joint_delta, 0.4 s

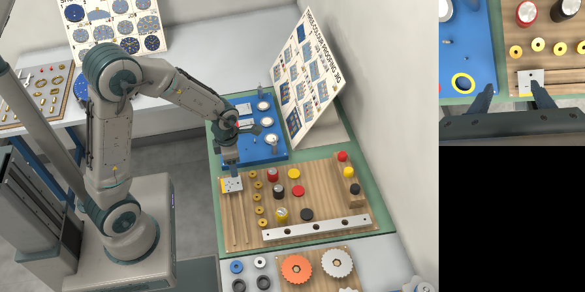R joints -35 16 -5 130 3 33 27, 376 189 65, 1 1 -100, 2 -100 -1, 66. Torso joints 462. Base. Camera 400 -576 1037, -4 66 -75, 99 -10 -14

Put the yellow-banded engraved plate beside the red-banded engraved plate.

R538476491557500469452500 B500500500
